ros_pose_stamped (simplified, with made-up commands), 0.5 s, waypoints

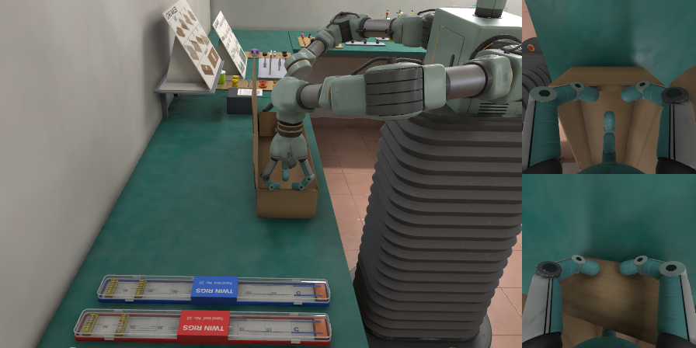R 525 -290 827, 28 5 -96, -84 50 -22, 38, tips 0 -24 133, 21 13 133, -28 16 133. L 512 192 883, 1 1 -100, 86 51 1, 38, tips 0 27 130, 21 -11 129, -26 -14 132. Base. Camera 582 1081 1436, -1 -86 -50, -100 -1 2
right_pose: {position: {x: 0.5249, y: -0.2896, z: 0.8274}, orientation: {x: -0.499, y: 0.854, z: -0.051, w: 0.137}}
right_gripper: {position: 0.0382}
right_thumb: {thumb_x: 0.0000, thumb_y: -0.0238, thumb_z: 0.1326}
right_index: {index_x: 0.0214, index_y: 0.0127, index_z: 0.1327}
right_middle: {middle_x: -0.0284, middle_y: 0.0163, middle_z: 0.1325}
left_pose: {position: {x: 0.5123, y: 0.1923, z: 0.8831}, orientation: {x: -0.494, y: -0.869, z: -0.007, w: 0.000}}
left_gripper: {position: 0.0377}
left_thumb: {thumb_x: 0.0000, thumb_y: 0.0268, thumb_z: 0.1295}
left_index: {index_x: 0.0214, index_y: -0.0114, index_z: 0.1294}
left_middle: {middle_x: -0.0256, middle_y: -0.0145, middle_z: 0.1323}
base: {forward: 0.0000, left: 0.0000, turn_left: 0.000}

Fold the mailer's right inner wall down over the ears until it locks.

right_pose: {position: {x: 0.5270, y: -0.2904, z: 0.8193}, orientation: {x: -0.498, y: 0.853, z: -0.057, w: 0.144}}
right_gripper: {position: 0.0289}
right_thumb: {thumb_x: 0.0000, thumb_y: -0.0203, thumb_z: 0.1326}
right_index: {index_x: 0.0128, index_y: 0.0072, index_z: 0.1328}
right_middle: {middle_x: -0.0274, middle_y: 0.0157, middle_z: 0.1324}
left_pose: {position: {x: 0.5103, y: 0.1933, z: 0.8752}, orientation: {x: -0.495, y: -0.869, z: -0.002, w: 0.003}}
left_gripper: {position: 0.0424}
left_thumb: {thumb_x: 0.0000, thumb_y: 0.0290, thumb_z: 0.1326}
left_index: {index_x: 0.0249, index_y: -0.0148, index_z: 0.1326}
left_middle: {middle_x: -0.0251, middle_y: -0.0146, middle_z: 0.1323}
base: {forward: 0.0000, left: 0.0001, turn_left: 0.000}
